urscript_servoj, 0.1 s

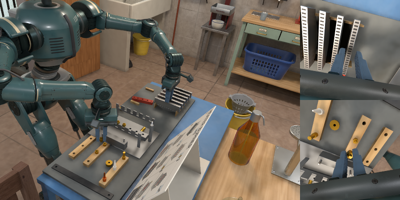R joints 92 45 -103 102 -91 79 -71, 459 -199 101, 0 -1 -100, -79 -62 1, 13. L joints 84 37 -93 78 -94 82 -139, 545 220 87, 0 0 -100, 0 -100 0, 22. Torso joints 390. Base. Camera 901 -760 759, -35 75 -56, 87 48 10
servoj([1.6090, 0.7833, -1.8002, 1.7833, -1.5884, 1.3737, -1.2399]) # right
rq_move(226) # right
servoj([1.4633, 0.6464, -1.6244, 1.3586, -1.6331, 1.4379, -2.4230]) # left
rq_move(203) # left
set_torso([0.390])
set_base([0.000, 0.000, 0.0000])

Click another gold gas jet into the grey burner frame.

servoj([1.6161, 0.6415, -1.7641, 1.7296, -1.5676, 1.4001, -1.2759]) # right
rq_move(255) # right
set_base([0.000, 0.000, -0.0001])
